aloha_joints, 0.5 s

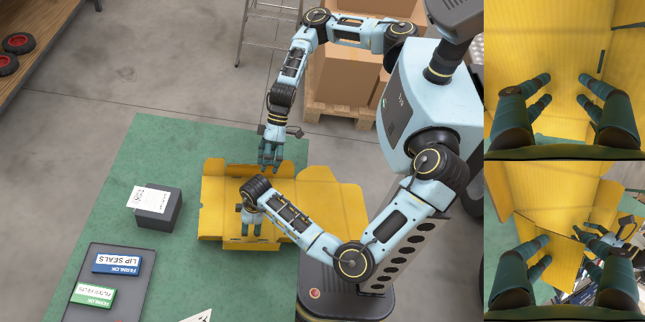R joints 73 40 -95 111 76 -45 -25, 422 14 127, 11 56 -82, -15 82 55, 43, tips 18 -29 131, 19 30 131, -19 30 131, -19 -28 131. L joints 36 36 -53 93 54 -85 -44, 462 163 20, 1 -12 -99, -6 99 -12, 39, tips 19 28 130, 19 -28 131, -19 -28 131, -19 28 130. Torso joints 799. Base. Camera 511 811 1135, -1 -62 -78, -100 -6 6
[0.622, 0.633, -0.922, 1.625, 0.943, -1.486, -0.776, 0.35, 0.019, 0.028, 0.130, 0.019, -0.028, 0.131, -0.019, -0.028, 0.131, -0.019, 0.028, 0.130, 1.282, 0.691, -1.664, 1.944, 1.331, -0.791, -0.430, 0.39, 0.018, -0.029, 0.131, 0.019, 0.030, 0.131, -0.019, 0.030, 0.131, -0.019, -0.028, 0.131, 0.799, 0.000, 0.000, 0.000]

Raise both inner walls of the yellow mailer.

[0.616, 0.662, -0.903, 1.714, 0.959, -1.519, -0.735, 0.33, 0.019, 0.029, 0.131, 0.019, -0.029, 0.131, -0.019, -0.028, 0.131, -0.019, 0.028, 0.131, 1.421, 0.847, -1.628, 2.175, 1.318, -1.001, -0.316, 0.36, 0.018, -0.028, 0.131, 0.019, 0.029, 0.131, -0.019, 0.028, 0.131, -0.019, -0.028, 0.131, 0.799, 0.000, 0.000, 0.000]
